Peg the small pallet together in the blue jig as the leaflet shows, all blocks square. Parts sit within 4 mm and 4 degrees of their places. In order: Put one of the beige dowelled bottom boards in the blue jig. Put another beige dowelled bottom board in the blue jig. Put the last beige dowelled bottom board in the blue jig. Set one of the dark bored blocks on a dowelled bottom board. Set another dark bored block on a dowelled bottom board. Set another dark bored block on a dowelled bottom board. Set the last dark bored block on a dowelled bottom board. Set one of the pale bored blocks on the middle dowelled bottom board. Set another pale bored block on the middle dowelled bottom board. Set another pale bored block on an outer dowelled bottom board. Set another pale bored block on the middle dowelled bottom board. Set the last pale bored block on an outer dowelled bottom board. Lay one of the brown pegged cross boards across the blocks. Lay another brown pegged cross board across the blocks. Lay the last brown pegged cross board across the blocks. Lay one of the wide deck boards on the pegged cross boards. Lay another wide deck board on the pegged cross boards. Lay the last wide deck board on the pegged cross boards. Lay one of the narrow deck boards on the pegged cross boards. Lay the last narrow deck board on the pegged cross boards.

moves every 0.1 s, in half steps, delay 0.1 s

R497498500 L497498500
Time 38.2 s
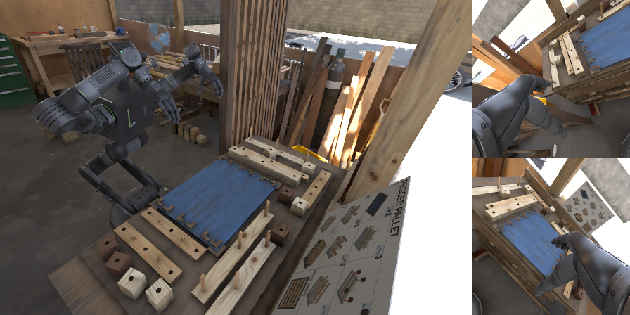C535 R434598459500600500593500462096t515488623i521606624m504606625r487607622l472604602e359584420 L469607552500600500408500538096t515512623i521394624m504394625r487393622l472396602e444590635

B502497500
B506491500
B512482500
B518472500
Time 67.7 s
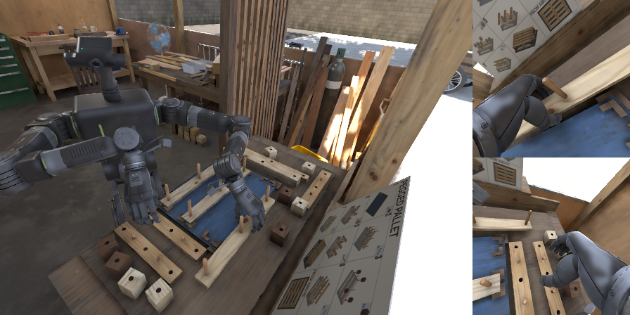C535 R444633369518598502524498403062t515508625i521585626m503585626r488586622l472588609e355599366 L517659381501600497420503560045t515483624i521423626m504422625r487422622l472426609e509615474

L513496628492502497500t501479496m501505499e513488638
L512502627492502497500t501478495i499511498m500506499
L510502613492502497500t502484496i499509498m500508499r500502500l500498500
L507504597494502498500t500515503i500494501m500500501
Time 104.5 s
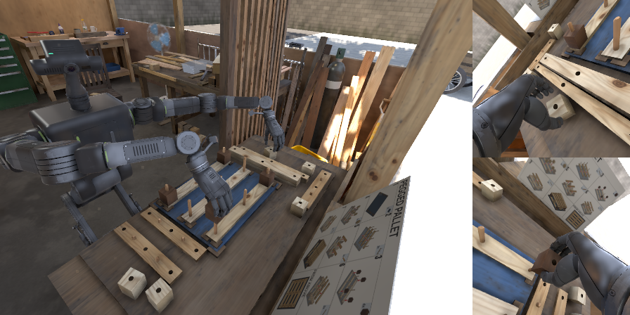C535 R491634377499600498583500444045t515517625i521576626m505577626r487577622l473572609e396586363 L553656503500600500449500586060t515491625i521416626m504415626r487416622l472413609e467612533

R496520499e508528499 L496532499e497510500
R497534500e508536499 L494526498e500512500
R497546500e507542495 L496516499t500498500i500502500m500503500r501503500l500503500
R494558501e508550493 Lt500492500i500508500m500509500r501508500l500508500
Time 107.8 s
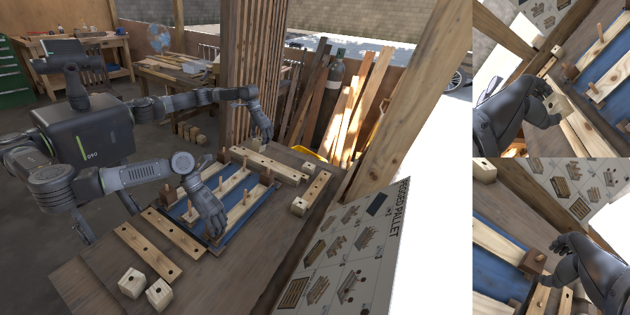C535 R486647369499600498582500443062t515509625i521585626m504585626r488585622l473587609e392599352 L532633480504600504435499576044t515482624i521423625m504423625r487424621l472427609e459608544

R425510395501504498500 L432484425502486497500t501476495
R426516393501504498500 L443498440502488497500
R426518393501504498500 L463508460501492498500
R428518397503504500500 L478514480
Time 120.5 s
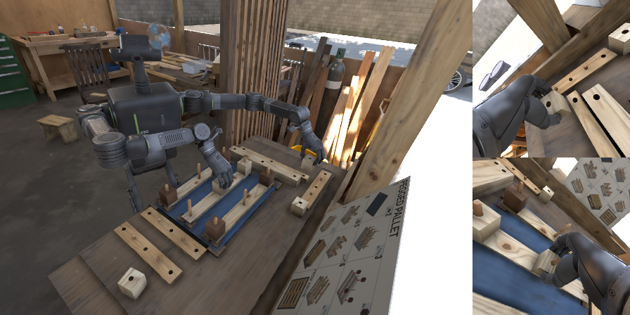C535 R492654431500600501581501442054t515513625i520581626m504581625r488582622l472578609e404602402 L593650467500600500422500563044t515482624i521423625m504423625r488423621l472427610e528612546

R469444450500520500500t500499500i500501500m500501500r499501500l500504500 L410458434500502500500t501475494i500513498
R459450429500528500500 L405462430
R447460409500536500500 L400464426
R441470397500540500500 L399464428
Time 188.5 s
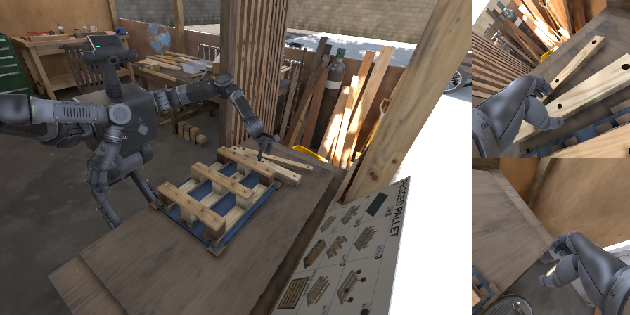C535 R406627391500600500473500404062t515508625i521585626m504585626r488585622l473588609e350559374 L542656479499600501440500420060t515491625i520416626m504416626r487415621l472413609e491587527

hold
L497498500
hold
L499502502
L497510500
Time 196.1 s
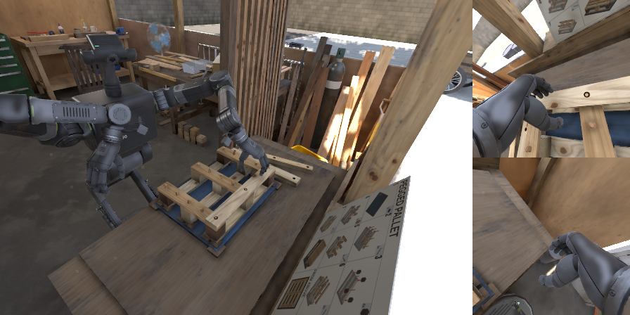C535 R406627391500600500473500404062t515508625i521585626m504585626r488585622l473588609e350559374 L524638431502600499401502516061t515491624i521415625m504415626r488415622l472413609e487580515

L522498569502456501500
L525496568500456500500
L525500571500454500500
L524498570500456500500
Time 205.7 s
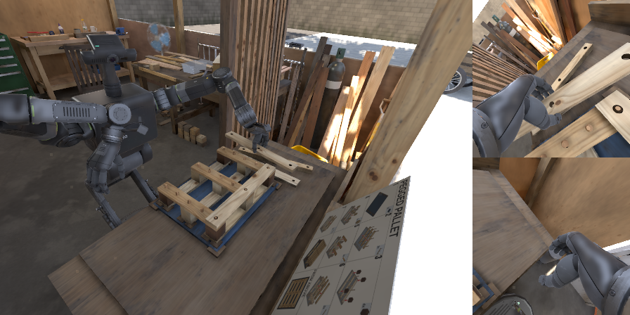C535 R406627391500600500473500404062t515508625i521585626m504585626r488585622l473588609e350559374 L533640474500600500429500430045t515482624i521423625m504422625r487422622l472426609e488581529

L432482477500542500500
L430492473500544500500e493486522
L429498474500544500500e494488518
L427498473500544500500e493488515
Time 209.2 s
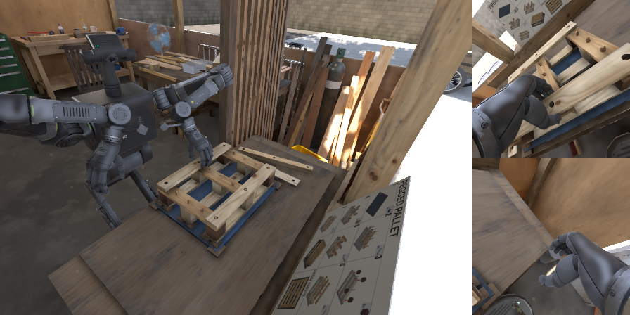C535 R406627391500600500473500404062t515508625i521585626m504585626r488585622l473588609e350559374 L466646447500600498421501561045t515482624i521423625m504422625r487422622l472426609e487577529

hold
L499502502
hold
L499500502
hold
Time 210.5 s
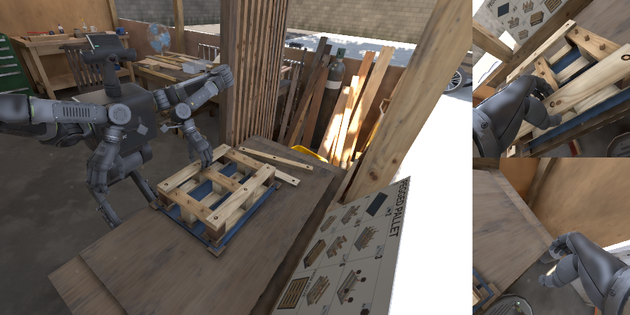C535 R406627391500600500473500404062t515508625i521585626m504585626r488585622l473588609e350559374 L466646447500600498421501561051t515485624i521419625m504419625r487419622l472423609e487577529

L530462514500482500500i500498500m500498500
L545470520500472500500t500501500l500497500
L559480526500464500500i500501500m500501500r500501500l500498500
L566490529500460500500
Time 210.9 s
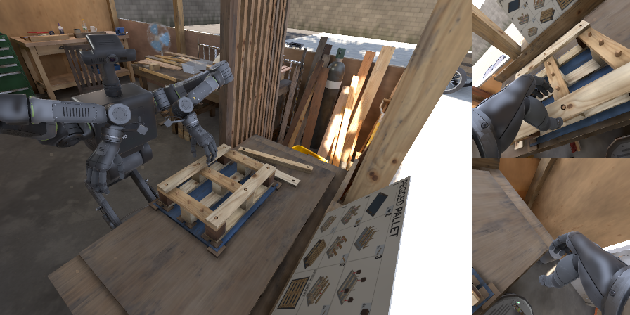C535 R405627391500600500473500404062t515508625i521585626m504585626r488585622l473588609e350559374 L472639450500600498413501549062t515491624i521415625m504415625r487414622l472413609e485574534

L569496532500458500500e498502519
L571498533502458501500e498500516
L571498533502458501500
L572498532500456500500
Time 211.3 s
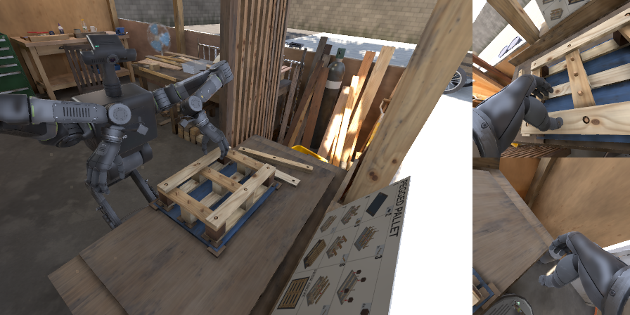C535 R406627391500600500473500404062t515508625i521585626m504585626r488585622l473588609e350559374 L484639455500600498404500528061t515491624i521415625m504416626r487415622l472413609e485574537

L570500530501456498500
L570498530501456498500
L572498532503456500500
L571498533500456500500e500502500
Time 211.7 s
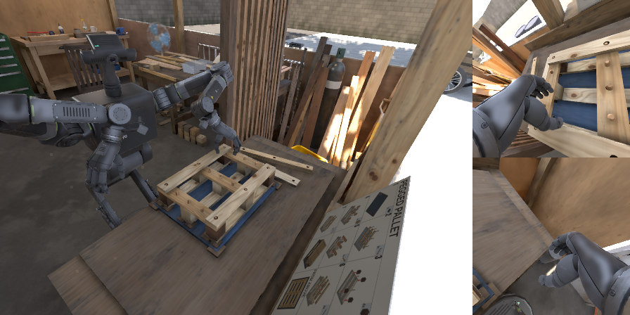C535 R406627391500600500473500404062t515508625i521585626m504585626r488585622l473588609e350559374 L498639461500600499400500499061t515491624i521415625m504416626r487415622l473413609e486576538

L569498532500458500500
L569496532500458500500
L569498529501458498500
L570498530501456498500
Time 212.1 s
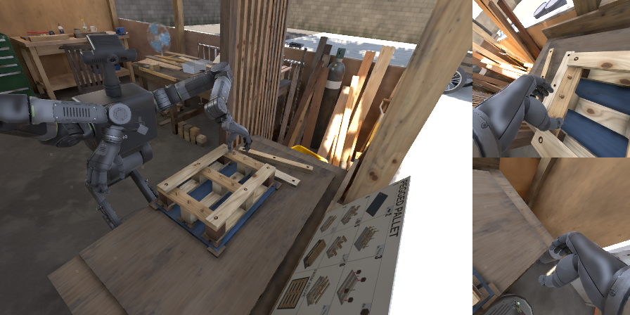C535 R406627391500600500473500404062t515508625i521585626m504585626r488585622l473588609e350559374 L511638467500600499404499472061t515491624i521415625m504416626r487415622l473413609e486577538

L570500530501456498500
L569502532500458500500
L568512531501458498500e506508477
L566526529501460498500
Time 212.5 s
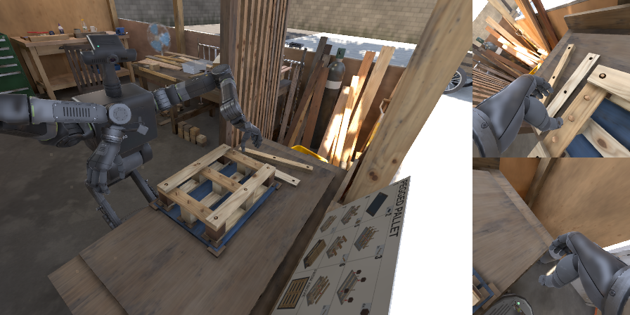C535 R406627391500600500473500404062t515508625i521585626m504585626r488585622l473588609e350559374 L527639473500600499418500443061t515491624i521415625m504416626r487415622l473413609e488580534

L560546527501464498500
L553570524500468500500
L541582520500474500500
L530586516501480498500
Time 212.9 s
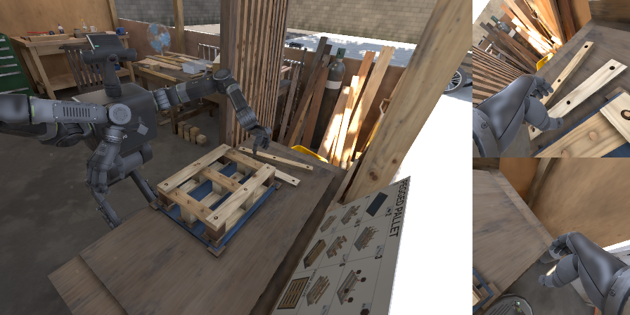C535 R406627391500600500473500404062t515508625i521585626m504585626r488585622l473588609e350559374 L537647477500600500432500427061t515491624i521415625m504416626r487415622l473413609e490584530

L520574511501486498500e509534479
L511554506
L503532502498496499500
hold
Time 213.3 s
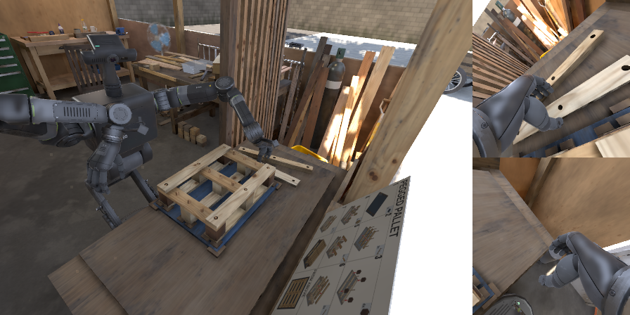C535 R406627391500600500473500404062t515508625i521585626m504585626r488585622l473588609e350559374 L542662480500600501440500420061t515491624i521415625m504416626r487415622l473413609e491591526

hold
hold
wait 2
L497506500
L498516499
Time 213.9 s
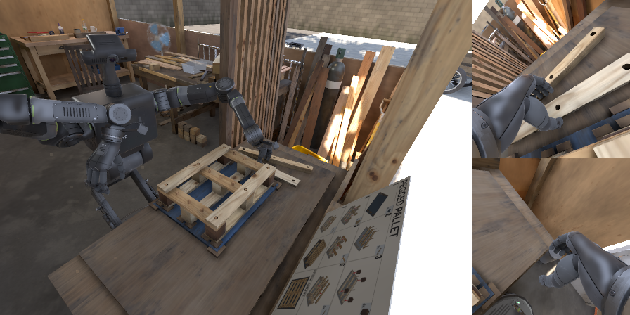C535 R406627391500600500473500404062t515508625i521585626m504585626r488585622l473588609e350559374 L542664480500600500441500420061t515491624i521415625m504416626r487415622l473413609e492592526

L498528499
L498532499500502500500
L497528500
L497516500t500497500i500503500m500503500r500503500l500503500
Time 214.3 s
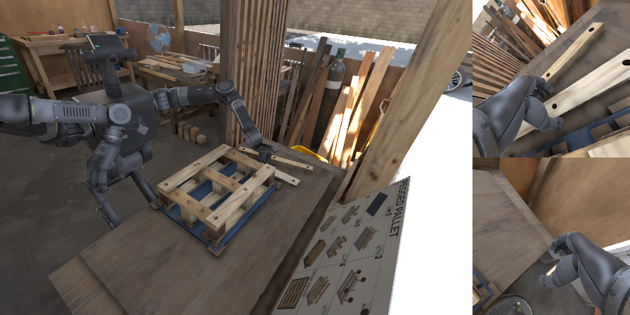C535 R406627391500600500473500404062t515508625i521585626m504585626r488585622l473588609e350559374 L542669479500600500440500420061t515491624i521415625m504416626r487415622l473413609e492595525

L497506500t500492500i500508500m500509500r500508500l500508500
Lt500499500i500501500m500501500r500506500l500506500
Lt501489499i500505499m500503499r500505500l500505500
Lt502474495i500513498m500507498r500504500l500504500
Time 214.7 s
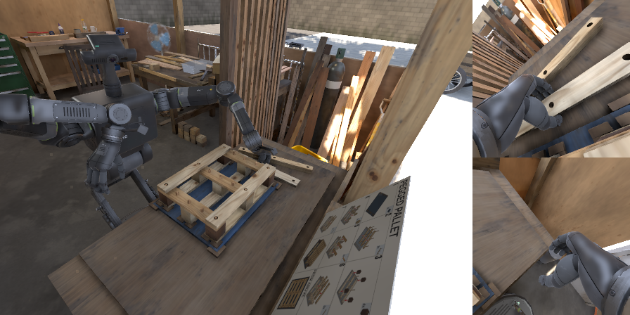C535 R406627391500600500473500404062t515508625i521585626m504585626r488585622l473588609e350559374 L542671479500600500440500420052t515487624i521420625m504420626r487422622l473420609e492596525

L500496500t503462489i499521496m500512497
L500494500t503462488i499521496r501507499
Lt503462487i499523495m501513497l500502500
L497490500t502464488i500522495l500503500
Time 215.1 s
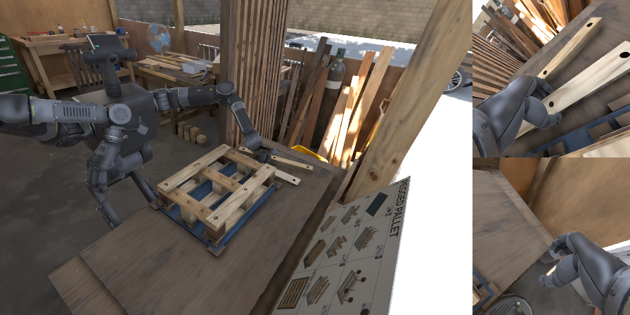C535 R406627391500600500473500404062t515508625i521585626m504585626r488585622l473588609e350559374 L542671479500600500440500420044t516481624i521422625m504422625r487422622l473424609e492596525

L497482500t501467490i500520496m501511498
L497468500t501471492i500517497m500510498
L496448499t500475494i500515498m500508499r500505499e495470503
L494426495500504500500t499478495i500513498m500507499r500504499
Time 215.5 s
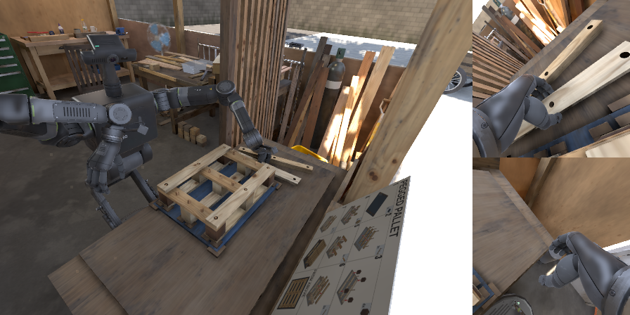C535 R406627391500600500473500404062t515508625i521585626m504585626r488585622l473588609e350559374 L542668479500600500440500420044t516482624i521423625m504423625r488423622l472426609e492593526

L487404490500510500500t499481496i500512499
L481390482500516500500t499483497i499510499m500506499r500503499
L473392476500522500500t499483497m500505499
L466404468502528501500e484452508
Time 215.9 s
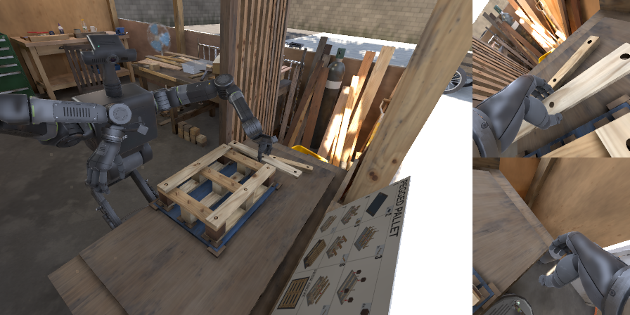C535 R406627391500600500473500404062t515508625i521585626m504585626r488585622l473588609e350559374 L541653478500600500436500423045t516483625i521423626m504423625r487423622l472426609e490587528

L460430463502534501500t499481496i500510498
L455452457500538500500t499480496i500511498m501506499
L450474453500540500500t500479495
L449488452500542500500t500478495i500511498
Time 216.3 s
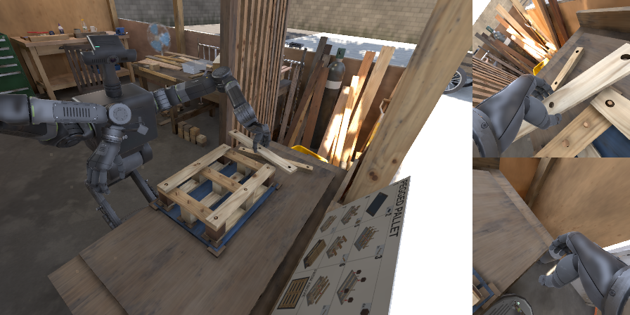C535 R406627391500600500473500404062t515508625i521585626m504585626r488585622l473588609e350559374 L533638470500600500419500441045t515483624i521423625m504423625r487423621l472426609e488579530

L447496451500544500500
L447496451499544502500t500477495i500512498m500507498e496488499
L449498452499544502500
L449496452500544500500
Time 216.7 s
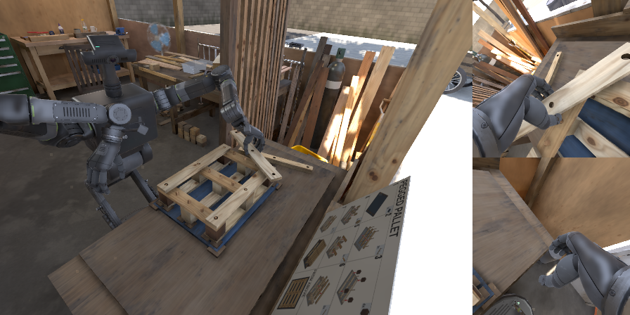C535 R406627391500600500473500404062t515508625i521585626m504585626r488585622l473588609e350559374 L524638462500600501407500463045t515483624i521423625m504423625r487423621l472426609e487578529

L449498452500544500500t500476495
L447496451500544500500
L449498452499544502500
L449498452500544500500e497494490
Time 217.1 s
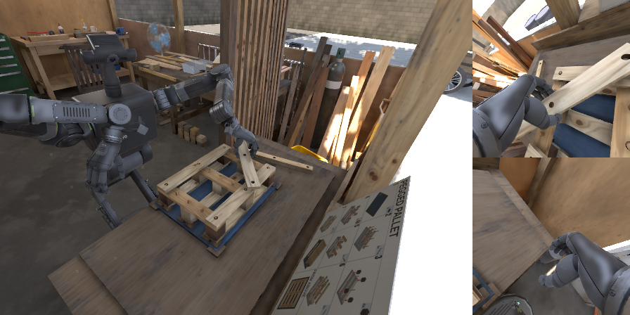C535 R406627391500600500473500404062t515508625i521585626m504585626r488585622l473588609e350559374 L515638452500600501400500491045t515483624i521423625m504423625r487423621l472426609e487577528

L449498452500544500500e497494490
L447496451500546500500e499496489
L447496451499544502500e500500487
L447496451499544502500e500500484
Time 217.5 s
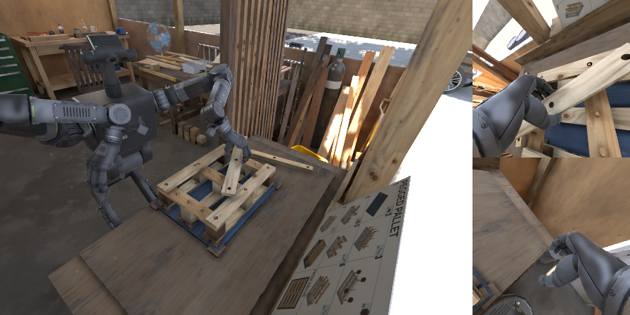C535 R406627391500600500473500404062t515508625i521585626m504585626r488585622l473588609e350559374 L504638442500600501403500524045t515483624i521423625m504423625r487423621l472426609e487576525

L448500453500542500500e501502483
L451500456500542500500e499500482
L455500460498538499500
L463504466499532502500
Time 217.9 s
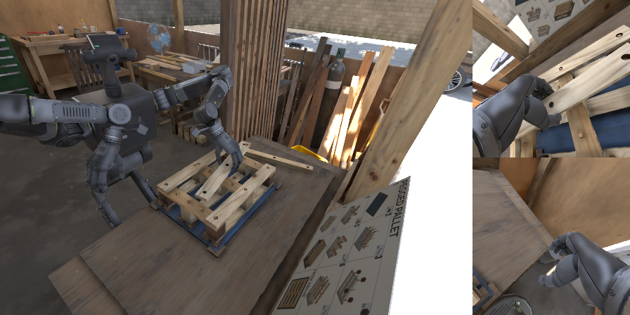C535 R406627391500600500473500404062t515508625i521585626m504585626r488585622l473588609e350559374 L496638433500600501412500547045t515483624i521423625m504423625r487423621l472426609e487576523

L475504477499522502500
L484506488499514502500
hold
hold
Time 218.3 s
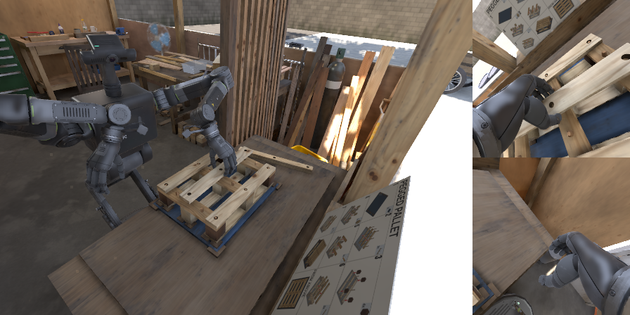C535 R406627391500600500473500404062t515508625i521585626m504585626r488585622l473588609e350559374 L490639428500600501421499561045t515483624i521423625m504423625r487423621l472426609e487578520

L499496502
hold
hold
L499504502
L500510503498500499500
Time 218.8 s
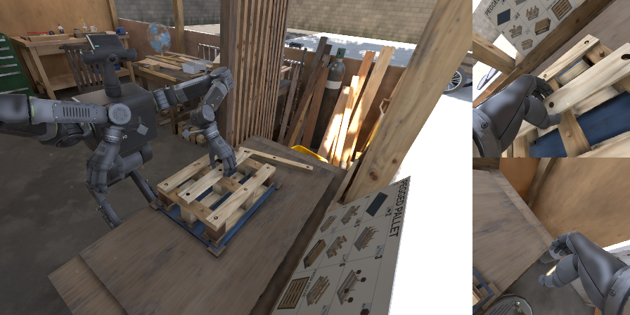C535 R406627391500600500473500404062t515508625i521585626m504585626r488585622l473588609e350559374 L490640428500600500421500562045t515483624i521423625m504423625r487423621l472426609e487578520

L499518504497498498500
L499522504
L498524503
L500524503
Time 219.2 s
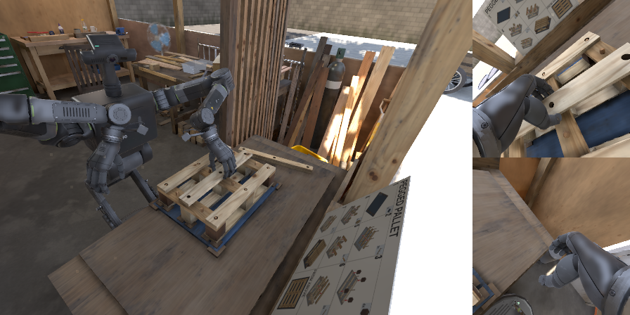C535 R406627391500600500473500404062t515508625i521585626m504585626r488585622l473588609e350559374 L490644428501600499421501561045t515483624i521423625m504423625r487423621l472426609e488579520

L499518502
L499514502
L499506502
hold
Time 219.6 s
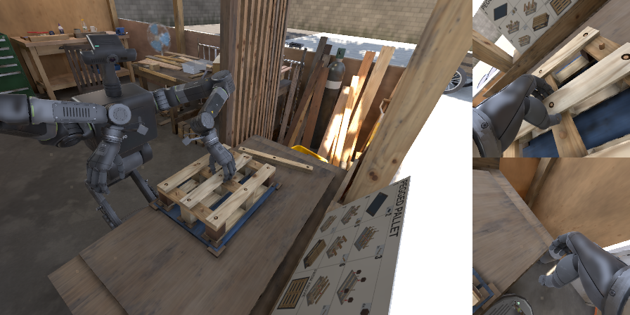C535 R406627391500600500473500404062t515508625i521585626m504585626r488585622l473588609e350559374 L490647428501600499421501561045t515483624i521423625m504423625r487423621l472426609e488582520

hold
Lt500488498i500506499m500504499r500501500
L499498502t501500500i500501500m500501500r500501500
Lt500501500i500499500m500499500r500499500l500499500
L499494502t500501500i500498500m500498500r500498500l500498500
L500482503t500501500i500498500m500497500r500497500l500497500
L502468507498498499500t500502500i500497500m500497500r500497500l500496500
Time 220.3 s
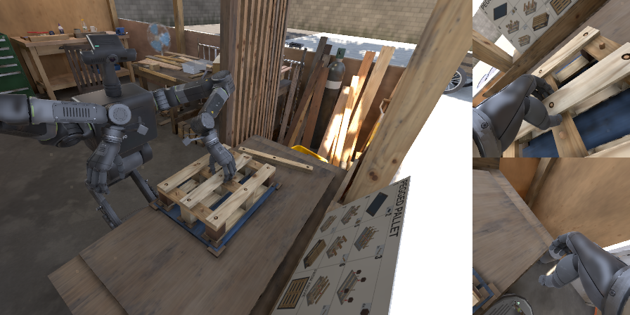C535 R406627391500600500473500404062t515508625i521585626m504585626r488585622l473588609e350559374 L490647428500600499421501561049t515485624i521421625m504421625r487422621l472426609e488582520

L512460514498490499500t500508500i500494500m500494500r500493500l500490500e493478515
L520460523500482500500t500506500i500495500m500496500r500495500e492476517
L535468536500472500500l501495500e494482521
L545478546499466502500t500495500i500503500m500503500r500504500l500502500e496488525
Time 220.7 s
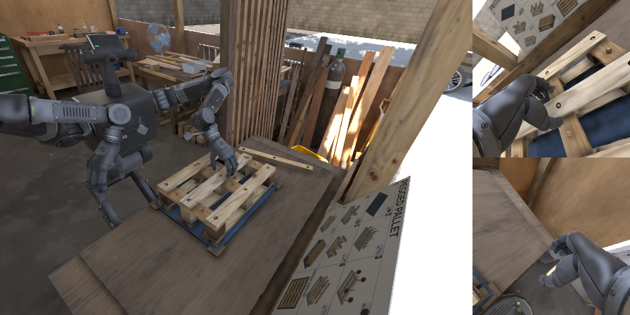C535 R406627391500600500473500404062t515508625i521585626m504585626r488585622l473588609e350559374 L493640431501600498416502555061t515491624i521415625m504416625r487415622l472415609e487578523

L553488552499460502500t500494500i500505500m500505500r500505500l500504500e499496527
L556494558500456500500i500505500m500505500r500505500
L556498558502456501500t500496500i500505500m500505500r500505500l500503500
L558498559502456501500t500496500i500502500m500501500
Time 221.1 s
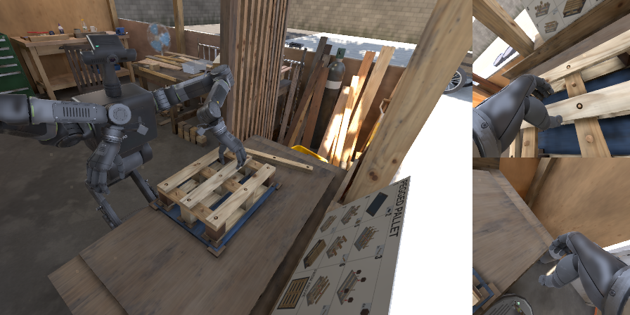C535 R406627391500600500473500404062t515508625i521585626m504585626r488585622l473588609e350559374 L502639439500600498406501535051t515486625i521420625m504420625r487420622l473419610e487577527

L556498558500456500500t501485498i500508499m500504499
L558498559500456500500t500499500i500501500m500501500e499500517
L556498558500456500500m500501500
L558496556500456500500
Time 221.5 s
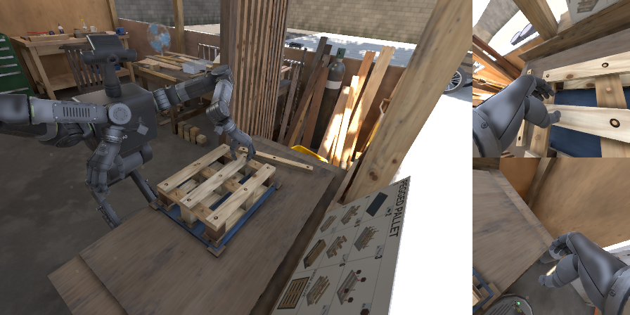C535 R406627391500600500473500404062t515508625i521585626m504585626r488585622l473588609e350559374 L513639450500600498400500506037t516477624i521426625m504424625r487423622l472421610e488579531

L556498558502454501500
L556498558502454501500
L556498558503456500500e502504501
L555498556501456498500e500502503
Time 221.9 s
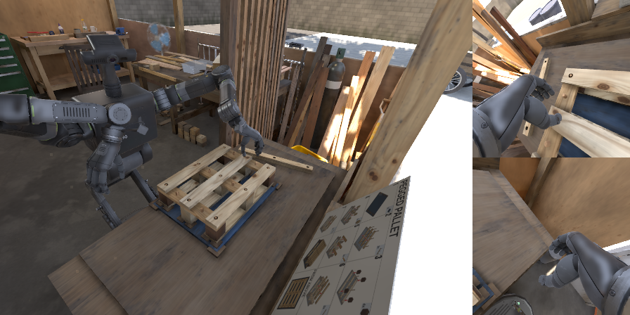C535 R406627391500600500473500404062t515508625i521585626m504585626r488585622l473588609e350559374 L525639461500600499403499477044t515483624i521423625m504424625r487423622l472421610e488580533

L555502556501456498500e502504501
L556506558500456500500e504510498
L558518556500456500500e506514492
L558528556500456500500
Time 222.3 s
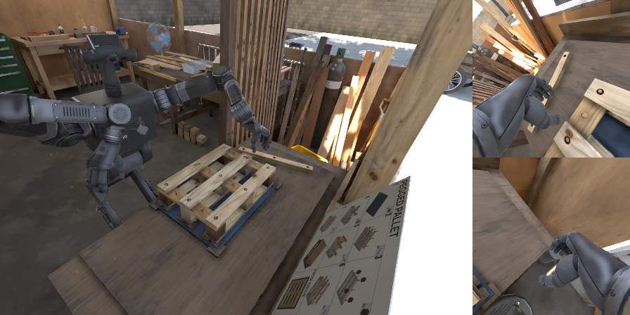C535 R406627391500600500473500404062t515508625i521585626m504585626r488585622l473588609e350559374 L537640473500600499415500447044t515483624i521423625m504424625r487423622l472421610e488581534

L558540556501456498500
L556548558501456498500
L555552556500456500500
L556552555500456500500
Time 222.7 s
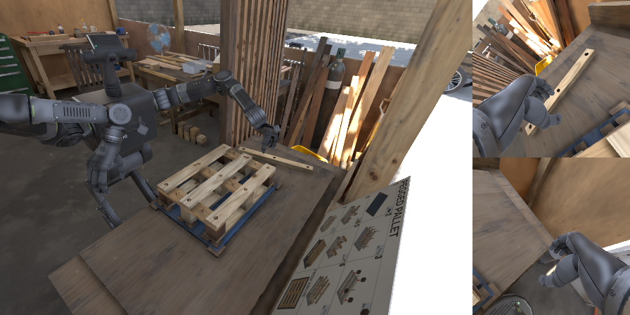C535 R406627391500600500473500404062t515508625i521585626m504585626r488585622l473588609e350559374 L548648483500600499434500425044t515483624i521423625m504424625r487423622l472421610e491588531

L550550550500460500500
L544546545501466498500
L531536532501476498500e504524472
L521526522501482498500
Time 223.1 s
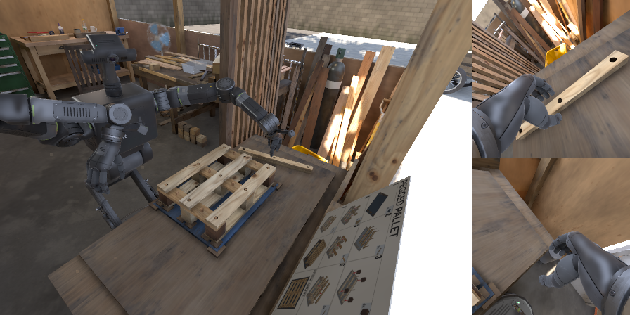C535 R406627391500600500473500404062t515508625i521585626m504585626r488585622l473588609e350559374 L558658492500600499455499411044t515483624i521423625m504424625r487423622l472421610e492595525

L510512510
hold
hold
L497498500
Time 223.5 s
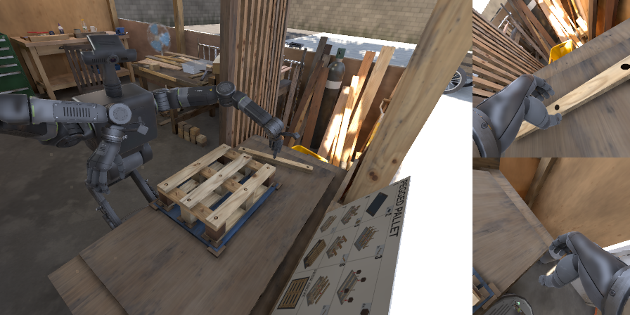C535 R406627391500600500473500404062t515508625i521585626m504585626r488585622l473588609e350559374 L560661494500600500460500408044t515483624i521423625m504424625r487423622l472421610e492596523

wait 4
L496496499
hold
hold
hold
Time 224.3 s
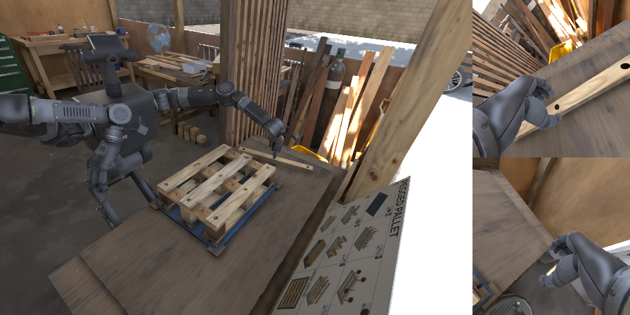C535 R406627391500600500473500404062t515508625i521585626m504585626r488585622l473588609e350559374 L560661494500600500460500408044t515483624i521423625m504424625r487423622l472421610e492596523

L497508500
L497518500
L497528500
L497530500
L497524500
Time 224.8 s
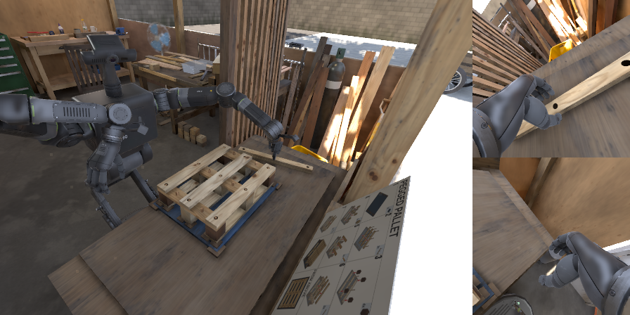C535 R406627391500600500473500404062t515508625i521585626m504585626r488585622l473588609e350559374 L560665494500600500460500408044t515483624i521423625m504424625r487423622l472421610e493598523

L497514500t500497500i500503500m500503500r500503500l500501500
L497504500t500491500i500508500m500508500r500508500l500507500
Lt500496500i500502500m500501500r500506500
Lt501484496i500508498m500504499r500505500l500507500
